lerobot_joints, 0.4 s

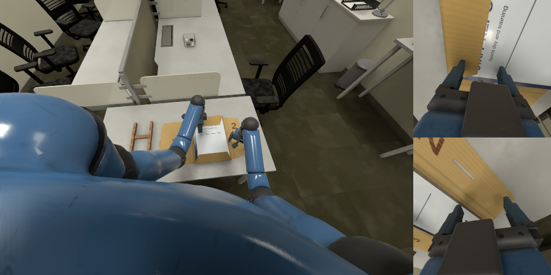R joints -22 14 91 3 -102 32, 493 -34 48, 2 7 -100, -16 -99 -7, 94. L joints 3 19 81 1 -102 -66, 543 234 31, -3 -1 -100, -89 -45 3, 76. Torso joints 652. Base. Camera 89 21 809, 44 16 -88, 34 -94 0
{"right_j1.pos": -22.3, "right_j2.pos": 14.3, "right_j3.pos": 90.8, "right_j4.pos": 3.0, "right_j5.pos": -102.5, "right_j6.pos": 32.1, "right_grip.pos": 100, "left_j1.pos": 2.7, "left_j2.pos": 18.8, "left_j3.pos": 81.3, "left_j4.pos": 0.8, "left_j5.pos": -101.8, "left_j6.pos": -66.1, "left_grip.pos": 81, "t1.pos": 651.7, "forward.pos": 0.0, "left.pos": 0.0, "turn_left.pos": 0.0}

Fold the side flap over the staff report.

{"right_j1.pos": -20.8, "right_j2.pos": 19.9, "right_j3.pos": 80.8, "right_j4.pos": 2.6, "right_j5.pos": -100.4, "right_j6.pos": 3.8, "right_grip.pos": 100, "left_j1.pos": 2.9, "left_j2.pos": 19.4, "left_j3.pos": 79.5, "left_j4.pos": 1.2, "left_j5.pos": -101.7, "left_j6.pos": -66.3, "left_grip.pos": 81, "t1.pos": 651.3, "forward.pos": 0.0, "left.pos": -0.1, "turn_left.pos": 0.0}
